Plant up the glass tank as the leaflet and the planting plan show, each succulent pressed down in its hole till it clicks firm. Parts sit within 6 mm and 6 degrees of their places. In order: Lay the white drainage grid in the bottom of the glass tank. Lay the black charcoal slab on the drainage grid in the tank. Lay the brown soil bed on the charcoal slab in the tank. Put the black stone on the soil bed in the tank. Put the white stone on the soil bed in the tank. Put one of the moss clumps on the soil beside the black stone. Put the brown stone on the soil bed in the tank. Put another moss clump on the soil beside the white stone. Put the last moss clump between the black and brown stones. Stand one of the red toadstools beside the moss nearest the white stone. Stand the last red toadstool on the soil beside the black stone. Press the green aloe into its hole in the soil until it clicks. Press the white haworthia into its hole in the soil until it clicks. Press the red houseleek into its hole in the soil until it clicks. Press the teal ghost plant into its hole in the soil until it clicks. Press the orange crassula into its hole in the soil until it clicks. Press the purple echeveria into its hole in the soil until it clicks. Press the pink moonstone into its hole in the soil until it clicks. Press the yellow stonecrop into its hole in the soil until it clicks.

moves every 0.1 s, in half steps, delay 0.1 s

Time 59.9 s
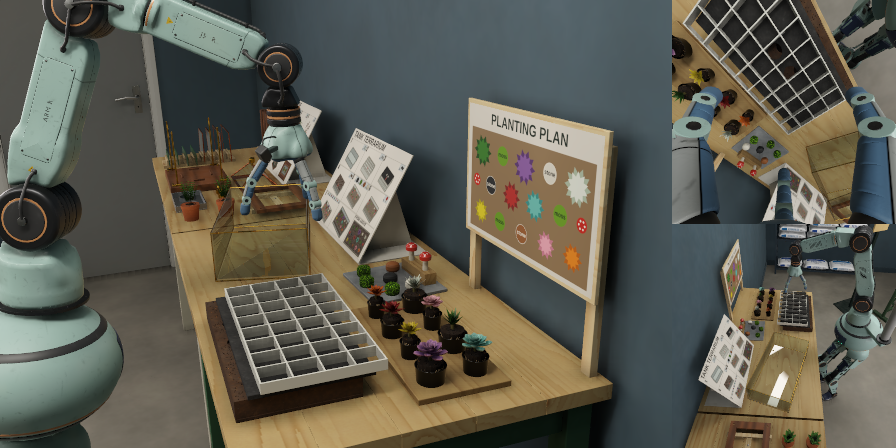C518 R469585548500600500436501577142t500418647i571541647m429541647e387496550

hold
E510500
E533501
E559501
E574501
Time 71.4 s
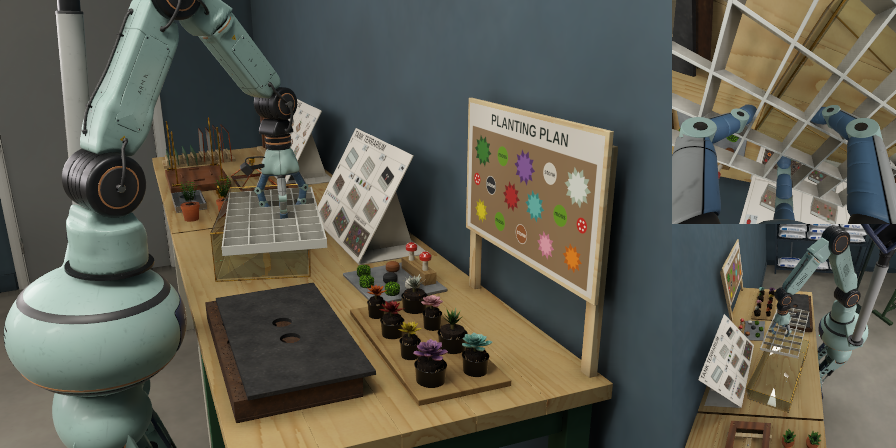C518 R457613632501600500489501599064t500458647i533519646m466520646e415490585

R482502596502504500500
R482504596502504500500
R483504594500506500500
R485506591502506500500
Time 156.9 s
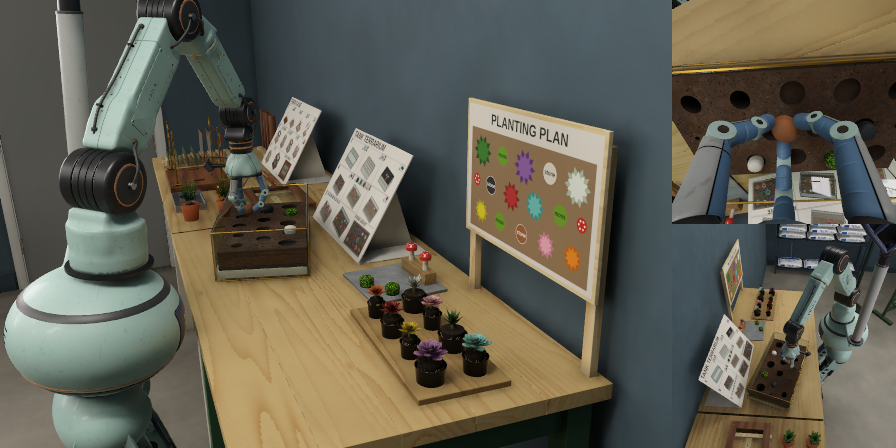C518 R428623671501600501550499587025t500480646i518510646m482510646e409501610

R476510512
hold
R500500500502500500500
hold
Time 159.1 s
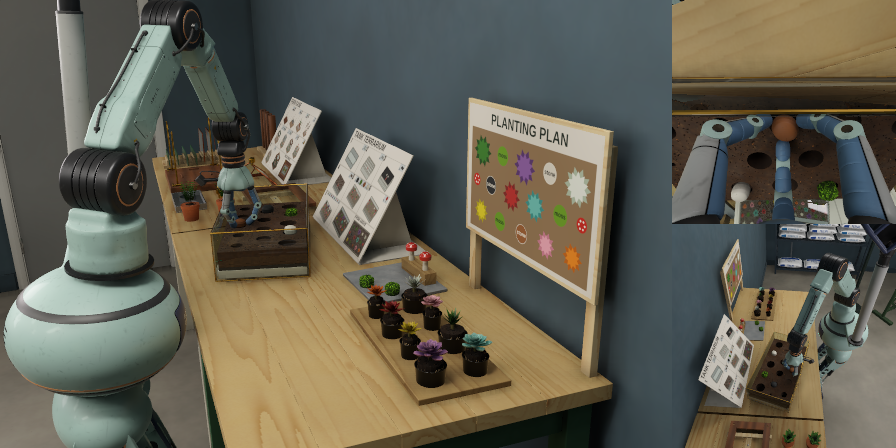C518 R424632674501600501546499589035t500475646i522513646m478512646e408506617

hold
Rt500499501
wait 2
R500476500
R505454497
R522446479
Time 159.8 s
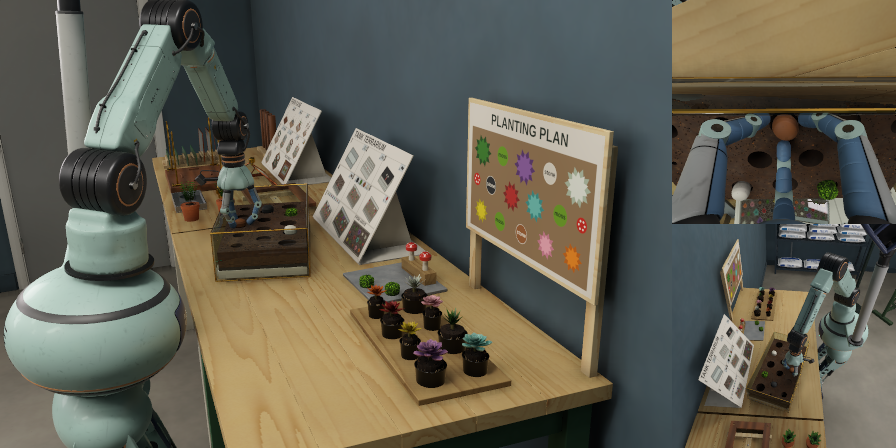C518 R424630674501600501546499589038t500473647i523514647m477513647e408505616

R543450462500502500500
R563458447500504500500
R573468439498506500500
R580474434
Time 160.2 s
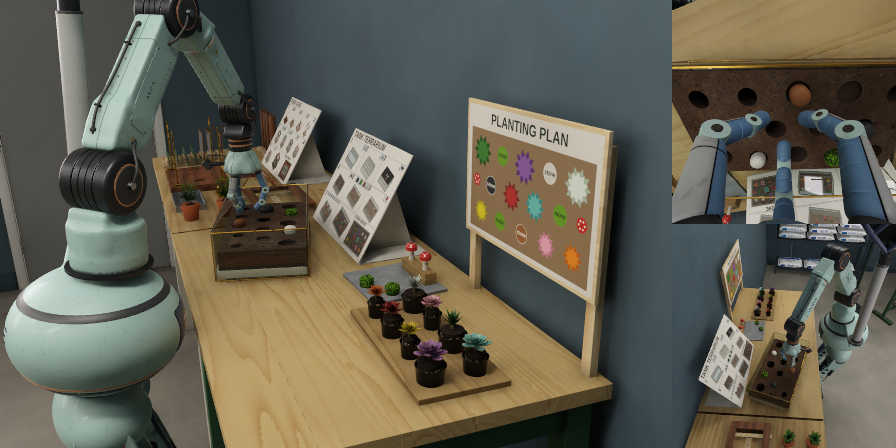C518 R432620666501600501547498588038t500473647i523514647m477513647e409499606

R580480432498504500500
R580486430500504500500
R580490430500504500500
R580494430498504500500
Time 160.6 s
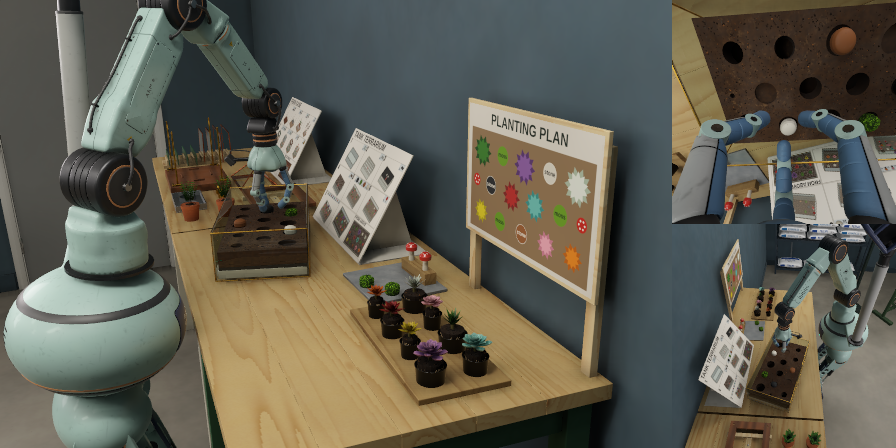C518 R449615652500600501550499586038t500473647i523514647m477513647e415495596

R582496430498504500500
R582498432498504498500
R580502432498504498500
R580508432498504500500
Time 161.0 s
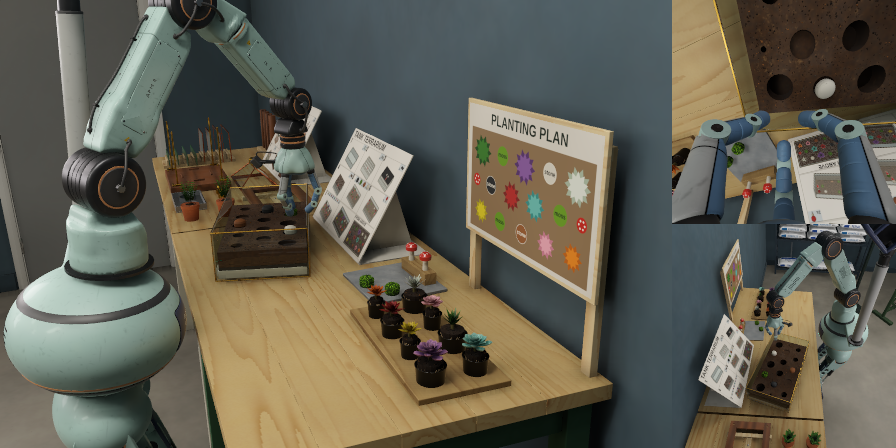C518 R467614636500600501553499585038t500473647i523514647m477513647e421495590

R580512430498504500500
R580516430498504498500
R580520434500504498500
R578530434500504498500
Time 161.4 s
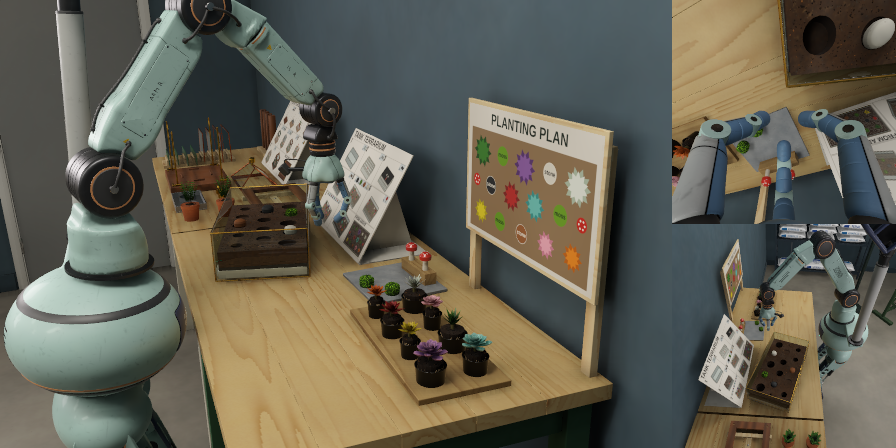C518 R485616622500600500555500583038t500473647i523514647m477513647e430498585

R575538435498504498500
R566552444498504498500
R554562454500504500500
R533558471500504500500
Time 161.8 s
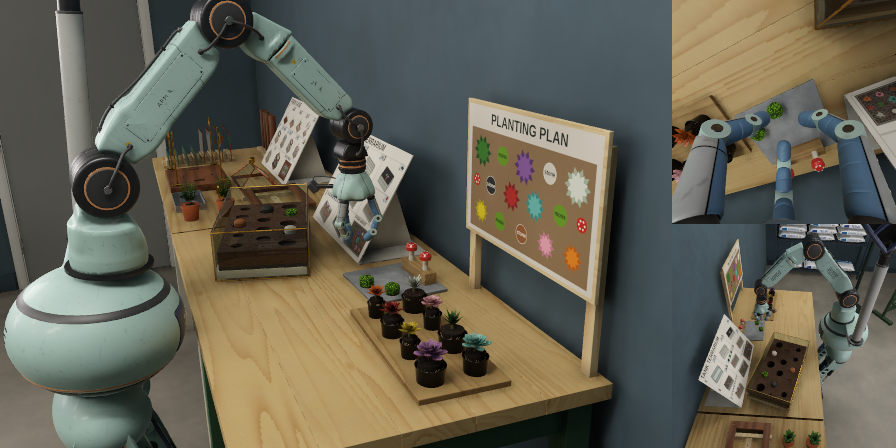C518 R501625608500600500558500582038t500473647i523514647m477513647e441505581

R516548486
R505528497
hold
R498500500
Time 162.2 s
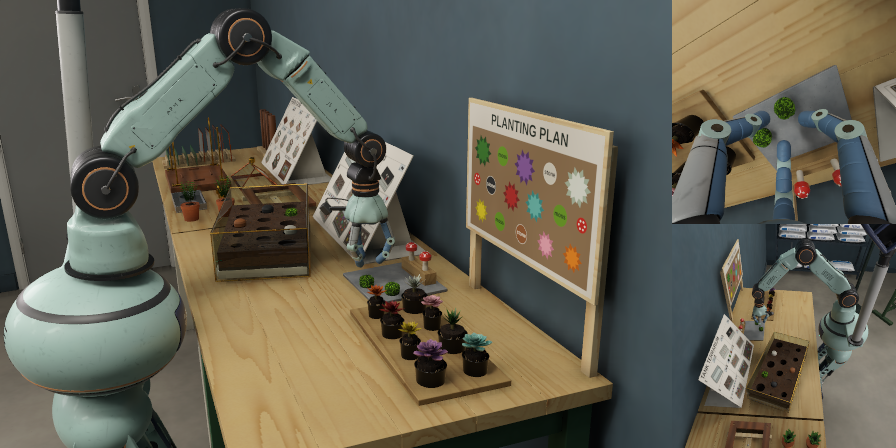C518 R506635604500600500559500581038t500473647i523514647m477513647e448512581

hold
R500504500
R500518502
R498534502
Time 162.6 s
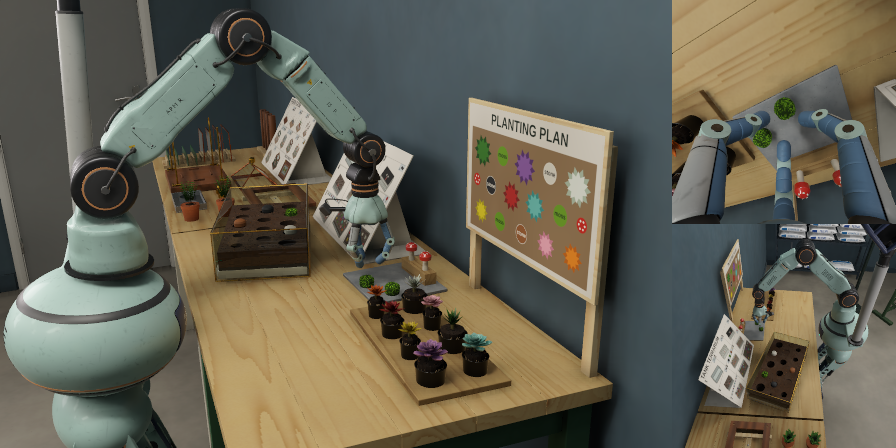C518 R506635604500600500559500581038t500473647i523514647m477513647e448512581

R498540502
R500540500
R500536500
R500532500
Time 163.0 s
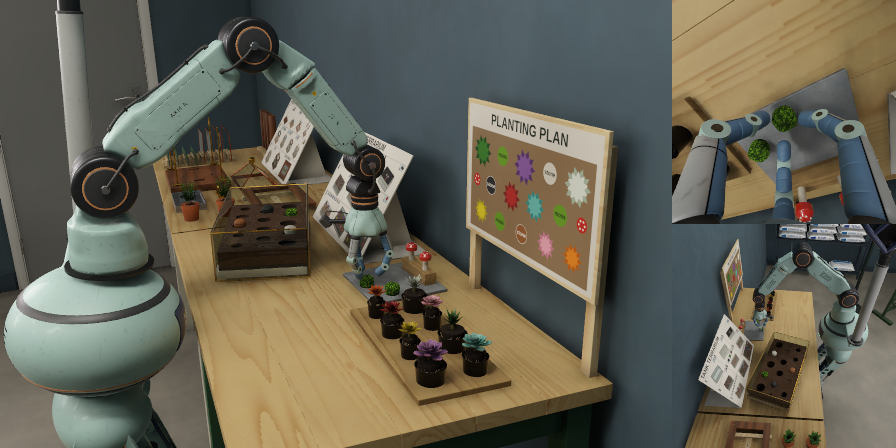C518 R505643604500600500559500581038t500473647i523514647m477513647e452516582

R500518500
R500506500
hold
Rt500511500i490494500m510494500
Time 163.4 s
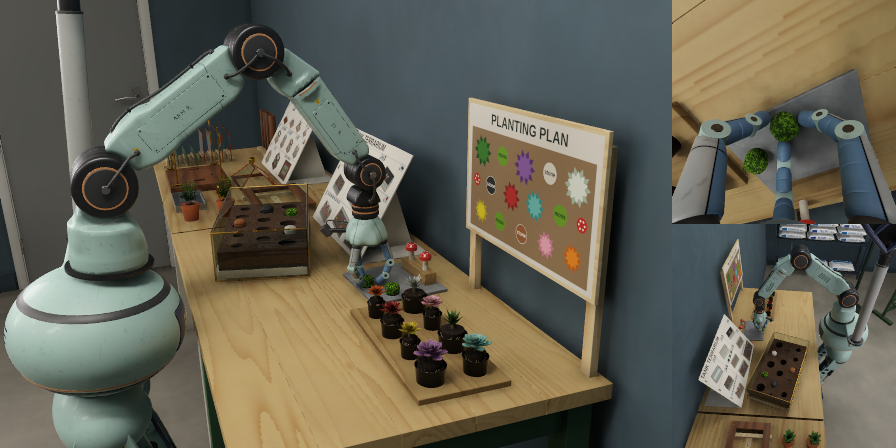C518 R505647604500600500559500581038t500473647i523514647m477513647e454519583

Rt500504499i496497499m504498499
Rt500504500i496497500m504498500
Rt500503498i496497498m504498498
Rt500507497i492495496m508495496
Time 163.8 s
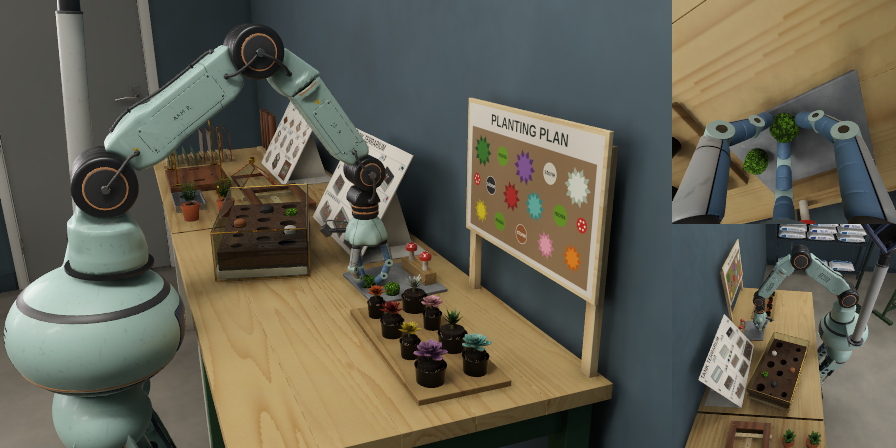C518 R505647604500600500559500581031t500477647i520512647m480512647e454519583

Rt500510496i487493494m512493494
Rt500510496m512493494
hold
hold
